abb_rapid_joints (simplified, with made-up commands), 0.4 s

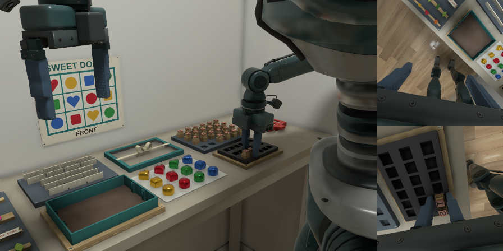R joints -37 57 -3 126 41 -74 -29, 213 -347 34, 1 0 -100, -87 49 -1, 27. L joints 88 47 -83 120 -89 95 -107, 384 162 295, 0 0 -100, 0 -100 0, 110. Torso joints 508. Base. Camera 91 515 398, 32 -89 -32, -94 -34 -1
T_ROB_R: MoveAbsJ [-37.4,57.2,-3.0,125.7,41.2,-73.7,-28.6], v10, fine, tool0;
T_ROB_R: g_MoveTo 26.6;
T_ROB_L: MoveAbsJ [87.5,46.9,-83.1,119.8,-88.9,95.2,-107.2], v10, fine, tool0;
T_ROB_L: g_MoveTo 110.0;
Set_torso [508.1];
Set_base [0.0,0.0,0.0];

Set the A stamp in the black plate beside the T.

T_ROB_R: MoveAbsJ [-39.1,60.0,1.5,129.2,45.0,-76.1,-27.3], v80, fine, tool0;
Set_base [-0.1,-0.1,0.0];
